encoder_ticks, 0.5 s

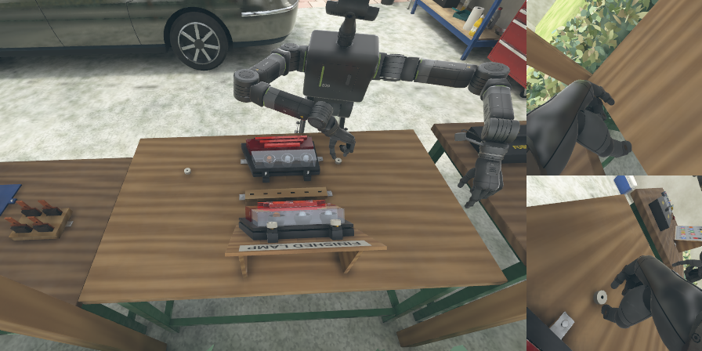R joints 105 25 -95 100 115 -52 -57, 444 54 44, 22 12 -97, -49 87 0, 18, tips 16 23 124, 16 70 125, 6 43 74, -10 41 66, -21 39 60. L joints 128 72 -118 88 88 -53 18, 574 463 73, 0 0 -100, -100 -1 0, 47, tips 15 -5 125, 15 -89 126, 6 -43 74, -10 -40 66, -21 -39 60. Torso joints 176. Base. Camera 1200 -88 783, -62 -14 -77, -21 98 -1
3246,2330,970,3185,3355,1457,1397,18,16,23,124,16,70,125,6,43,74,-10,41,66,-21,39,60,3505,2866,701,3050,3045,1443,2255,47,15,-5,125,15,-89,126,6,-43,74,-10,-40,66,-21,-39,60,176,0,0,2048

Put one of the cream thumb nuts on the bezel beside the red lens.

3236,2329,967,3185,3346,1463,1391,21,16,21,124,15,71,125,6,43,74,-10,41,66,-21,39,60,3504,2866,701,3050,3046,1444,2254,47,15,-5,125,15,-89,126,6,-44,74,-10,-40,66,-21,-39,60,176,0,0,2048
